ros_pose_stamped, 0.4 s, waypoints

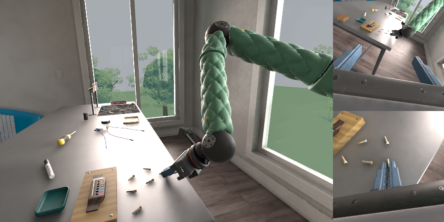R 710 -455 16, 50 -61 -61, -77 -63 0, 6. L 698 115 232, 13 -96 -23, -98 -17 14, 110. Camera 883 17 340, -35 -91 -22, -93 36 -2
right_pose: {position: {x: 0.7103, y: -0.4548, z: 0.0155}, orientation: {x: 0.812, y: -0.385, z: 0.396, w: 0.189}}
right_gripper: {position: 0.0060}
left_pose: {position: {x: 0.6983, y: 0.1153, z: 0.2319}, orientation: {x: 0.626, y: -0.473, z: 0.438, w: 0.439}}
left_gripper: {position: 0.1100}

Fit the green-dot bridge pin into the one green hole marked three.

right_pose: {position: {x: 0.7104, y: -0.4555, z: 0.0436}, orientation: {x: 0.812, y: -0.384, z: 0.397, w: 0.188}}
left_pose: {position: {x: 0.6981, y: 0.1157, z: 0.2321}, orientation: {x: 0.626, y: -0.473, z: 0.438, w: 0.439}}
